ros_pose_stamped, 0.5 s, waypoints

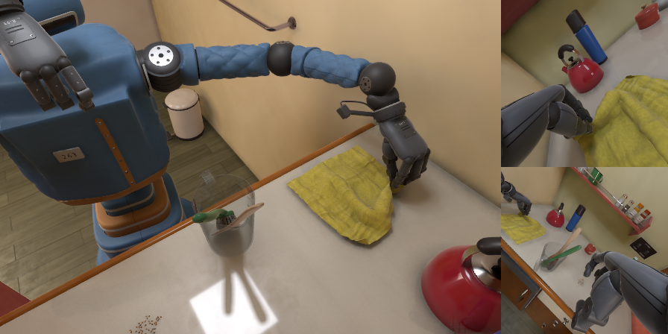R 409 80 315, 0 0 -100, 94 35 0, 28, tips 17 16 108, 27 77 109, 6 44 75, -13 40 66. L 593 644 53, 19 2 -98, -98 -8 -19, 0, tips 16 -39 125, 24 -53 125, 6 -50 126, -13 -48 120. Camera 897 199 602, -64 22 -74, 38 92 -5
right_pose: {position: {x: 0.4090, y: 0.0804, z: 0.3154}, orientation: {x: 0.571, y: 0.821, z: -0.001, w: 0.002}}
right_gripper: {position: 0.0283}
right_thumb: {thumb_x: 0.0174, thumb_y: 0.0156, thumb_z: 0.1079}
right_index: {index_x: 0.0267, index_y: 0.0769, index_z: 0.1085}
right_middle: {middle_x: 0.0056, middle_y: 0.0440, middle_z: 0.0746}
right_ring: {ring_x: -0.0131, ring_y: 0.0400, ring_z: 0.0663}
left_pose: {position: {x: 0.5931, y: 0.6435, z: 0.0529}, orientation: {x: -0.732, y: 0.674, z: -0.064, w: 0.073}}
left_gripper: {position: 0.0000}
left_thumb: {thumb_x: 0.0163, thumb_y: -0.0388, thumb_z: 0.1249}
left_index: {index_x: 0.0239, index_y: -0.0526, index_z: 0.1255}
left_middle: {middle_x: 0.0056, middle_y: -0.0496, middle_z: 0.1257}
left_ring: {ring_x: -0.0126, ring_y: -0.0478, ring_z: 0.1205}

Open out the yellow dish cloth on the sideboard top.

right_pose: {position: {x: 0.4092, y: 0.0804, z: 0.3152}, orientation: {x: 0.571, y: 0.821, z: 0.000, w: 0.002}}
right_gripper: {position: 0.0284}
right_thumb: {thumb_x: 0.0174, thumb_y: 0.0157, thumb_z: 0.1079}
right_index: {index_x: 0.0266, index_y: 0.0772, index_z: 0.1086}
right_middle: {middle_x: 0.0056, middle_y: 0.0437, middle_z: 0.0742}
right_ring: {ring_x: -0.0134, ring_y: 0.0407, ring_z: 0.0656}
left_pose: {position: {x: 0.5628, y: 0.6399, z: 0.0313}, orientation: {x: -0.727, y: 0.672, z: -0.094, w: 0.101}}
left_thumb: {thumb_x: 0.0183, thumb_y: -0.0579, thumb_z: 0.1181}
left_index: {index_x: 0.0229, index_y: -0.0424, index_z: 0.1214}
left_middle: {middle_x: 0.0056, middle_y: -0.0437, middle_z: 0.1229}
left_ring: {ring_x: -0.0122, ring_y: -0.0478, ring_z: 0.1205}
